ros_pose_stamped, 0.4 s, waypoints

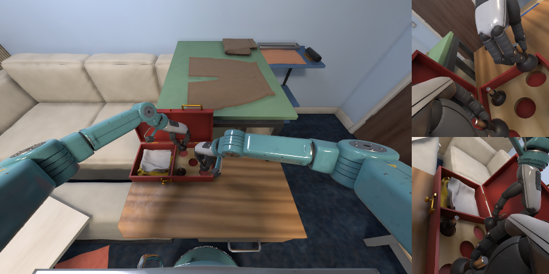R 471 6 807, 0 0 -100, 64 77 0, 13, tips 15 30 124, 21 59 125, 4 55 125. L 570 111 809, 0 0 -100, -31 95 0, 12, tips 16 -33 124, 21 -62 125, 4 -59 126. Base. Head 0 50. Camera 148 0 1351, 64 0 -77, 0 -100 0
right_pose: {position: {x: 0.4707, y: 0.0065, z: 0.8073}, orientation: {x: 0.343, y: 0.939, z: -0.002, w: 0.001}}
right_gripper: {position: 0.0125}
right_thumb: {thumb_x: 0.0152, thumb_y: 0.0295, thumb_z: 0.1239}
right_index: {index_x: 0.0206, index_y: 0.0587, index_z: 0.1248}
right_middle: {middle_x: 0.0042, middle_y: 0.0554, middle_z: 0.1248}
left_pose: {position: {x: 0.5703, y: 0.1106, z: 0.8090}, orientation: {x: 0.157, y: -0.988, z: 0.001, w: 0.001}}
left_gripper: {position: 0.0121}
left_thumb: {thumb_x: 0.0160, thumb_y: -0.0334, thumb_z: 0.1243}
left_index: {index_x: 0.0210, index_y: -0.0615, index_z: 0.1250}
left_middle: {middle_x: 0.0043, middle_y: -0.0594, middle_z: 0.1256}
base: {forward: 0.0000, left: 0.0000, turn_left: 0.000}
head: {pan: -0.001, tilt: 0.871}

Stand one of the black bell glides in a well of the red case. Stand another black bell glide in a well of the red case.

right_pose: {position: {x: 0.4701, y: 0.0073, z: 0.8054}, orientation: {x: 0.342, y: 0.940, z: -0.002, w: 0.001}}
right_gripper: {position: 0.0000}
right_thumb: {thumb_x: 0.0154, thumb_y: 0.0369, thumb_z: 0.1221}
right_index: {index_x: 0.0203, index_y: 0.0528, index_z: 0.1232}
right_middle: {middle_x: 0.0047, middle_y: 0.0523, middle_z: 0.1239}
left_pose: {position: {x: 0.5721, y: 0.1107, z: 0.8071}, orientation: {x: 0.156, y: -0.988, z: -0.001, w: -0.003}}
left_gripper: {position: 0.0003}
left_thumb: {thumb_x: 0.0160, thumb_y: -0.0404, thumb_z: 0.1223}
left_index: {index_x: 0.0210, index_y: -0.0575, index_z: 0.1240}
left_middle: {middle_x: 0.0046, middle_y: -0.0545, middle_z: 0.1237}
base: {forward: -0.0001, left: 0.0004, turn_left: 0.000}
